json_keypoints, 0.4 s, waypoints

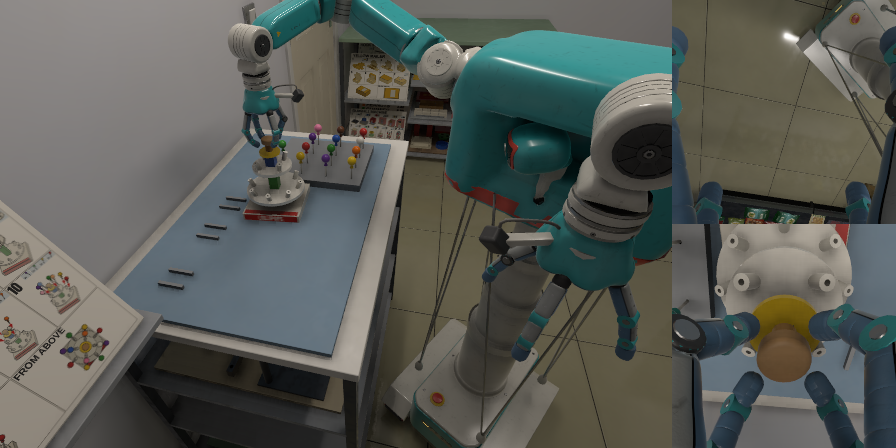R 330 -559 1060, 0 0 -100, 99 -12 0, 43, tips 0 -28 123, 28 0 123, 0 28 123, -28 0 123. L 429 129 1125, 0 0 -100, 0 -100 0, 126, tips 0 73 123, 73 0 123, 0 -73 123, -73 0 123. Base. Camera 771 155 1473, -52 -57 -64, -72 70 -4
{"right": {"points": [330.1, -558.5, 1179.6, 298.5, -554.9, 1059.7, 361.0, -562.3, 1059.6], "thumb": [0.0, -28.0, 123.0], "index": [28.3, 0.0, 122.8], "middle": [0.0, 28.2, 123.3], "ring": [-28.1, 0.0, 123.1]}, "left": {"points": [429.2, 128.6, 1244.9, 429.2, 55.5, 1124.9, 429.1, 201.6, 1124.9], "thumb": [0.0, 72.7, 123.1], "index": [72.8, 0.0, 123.1], "middle": [0.0, -72.8, 123.1], "ring": [-72.8, 0.0, 123.1]}, "base": [0.0, 0.0, 0.000]}

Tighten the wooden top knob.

{"right": {"points": [330.0, -559.0, 1178.9, 313.6, -556.6, 1059.0, 345.6, -561.6, 1058.9], "thumb": [0.0, -19.8, 121.1], "index": [19.3, 0.0, 121.0], "middle": [0.0, 17.2, 120.6], "ring": [-17.6, 0.0, 120.4]}, "left": {"points": [429.4, 128.6, 1244.8, 429.3, 55.5, 1124.8, 429.3, 201.6, 1124.8]}}
